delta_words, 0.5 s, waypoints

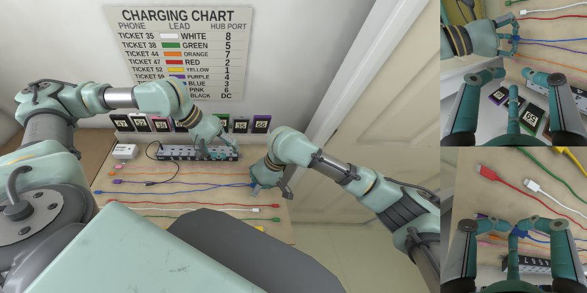R 130 557 277, -16 99 0, -99 -16 6, 16, tips 0 -15 131, 15 8 133, -15 7 133. L 25 414 332, 61 79 -2, -69 53 -49, 33, tips 0 24 147, 21 -12 146, -21 -12 146. Base. Head 27 50. Camera 597, 0 77 64, 100 0 0

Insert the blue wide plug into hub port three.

R left 13 up 45 away 44 tipaway 1 ccw 1 tipleft 27 close 15t500501499i494499497m506499497 L right 41 up 2 near 1 tipaway 0 open 1t500500500i500500500m500500500 B500500500
